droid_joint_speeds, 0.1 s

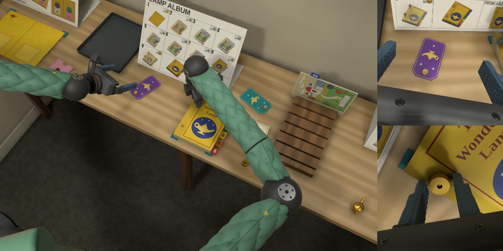R joints 90 23 -84 86 -91 95 103, 849 4 40, 0 0 -100, -64 -77 0, 33. L joints -29 131 29 131 47 -37 -91, 737 249 179, 80 -19 -58, -23 -97 0, 110. Torso joints 459. Base. Camera 229 -347 1193, 39 25 -89, 49 -87 -3

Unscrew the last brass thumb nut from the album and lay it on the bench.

[-0.01, 0.01, 0.01, 0.01, -0.01, 0.01, 0.95, 1.00, 0.00, 0.00, 0.00, 0.00, 0.00, 0.00, 0.00, 0.00, 0.000, 0.000, 0.000, 0.00]
